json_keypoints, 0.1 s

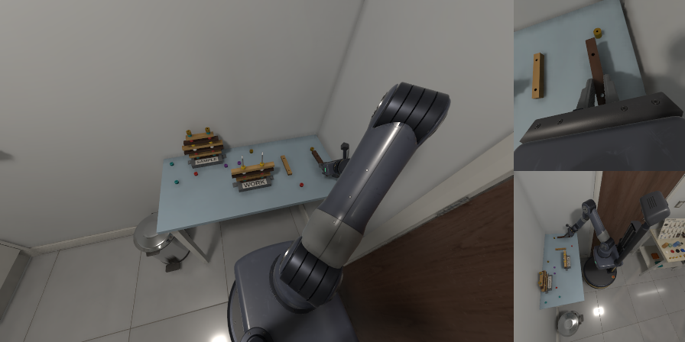R 473 -307 42, 71 2 -71, 4 -100 1, 19. Base. Head -14 53. Camera 13 134 720, 59 -15 -79, -25 -97 0
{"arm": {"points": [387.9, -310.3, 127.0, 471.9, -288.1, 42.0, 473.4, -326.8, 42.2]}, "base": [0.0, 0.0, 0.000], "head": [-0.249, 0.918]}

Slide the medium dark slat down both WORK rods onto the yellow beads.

{"arm": {"points": [397.1, -294.6, 151.6, 478.9, -270.2, 66.6, 482.4, -289.9, 66.7]}, "base": [0.1, 0.0, 0.000]}
